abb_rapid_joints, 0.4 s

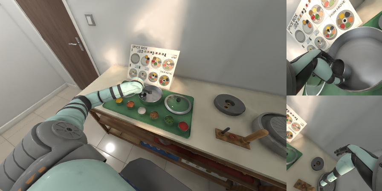R joints 138 59 -90 78 -110 104 -164, 522 -138 536, 0 0 -100, 100 0 0, 81, tips 13 -10 103, 18 89 104, 3 90 105. L joints 32 57 -32 106 56 -94 96, 521 333 49, 1 -1 -100, -90 -43 0, 33, tips 12 -7 104, 12 -69 105, 5 -37 53. Torso joints 262. Base. Head 32 42. Camera 119 45 569, 56 39 -73, 52 -85 -6
T_ROB_R: MoveAbsJ [138.5,58.5,-90.3,77.7,-109.9,103.5,-164.3], vmax, fine, tool0;
T_ROB_R: g_MoveTo 80.6;
T_ROB_R: Set_thumb [12.6,-10.3,103.3];
T_ROB_R: Set_index [17.8,89.0,104.3];
T_ROB_R: Set_middle [3.4,89.6,105.3];
T_ROB_L: MoveAbsJ [32.4,56.7,-31.7,105.9,56.2,-94.4,96.0], vmax, fine, tool0;
T_ROB_L: g_MoveTo 33.2;
T_ROB_L: Set_thumb [12.2,-7.4,104.3];
T_ROB_L: Set_index [12.2,-69.0,105.3];
T_ROB_L: Set_middle [5.4,-37.3,52.9];
Set_torso [262.5];
Set_base [0.0,0.0,0.0];
Set_head [31.8,41.9];

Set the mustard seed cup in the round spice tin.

T_ROB_L: MoveAbsJ [32.5,56.9,-31.5,106.1,56.6,-94.7,96.0], vmax, fine, tool0;
T_ROB_L: g_MoveTo 39.3;
T_ROB_L: Set_thumb [12.1,-2.1,104.2];
T_ROB_L: Set_index [12.1,-75.0,105.3];
T_ROB_L: Set_middle [5.4,-36.8,53.6];
Set_base [0.0,-0.1,0.0];
